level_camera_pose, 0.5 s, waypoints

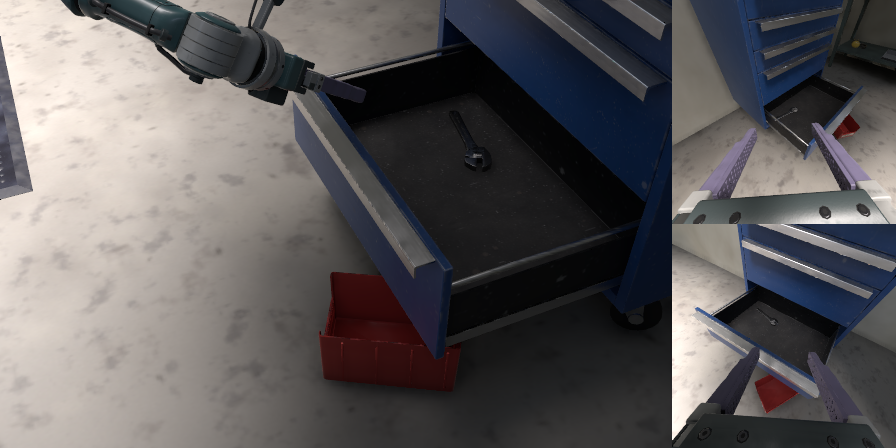R -19 573 884, 55 60 57, 76 -8 -65, 70. L -191 476 1528, 78 54 -33, -34 -8 -94, 80. Camera 1161, -2 68 73, 100 2 0
R495643471555560557576492435070 L452619632578554467466492406080

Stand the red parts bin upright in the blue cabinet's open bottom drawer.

R498663459577561520527498404052
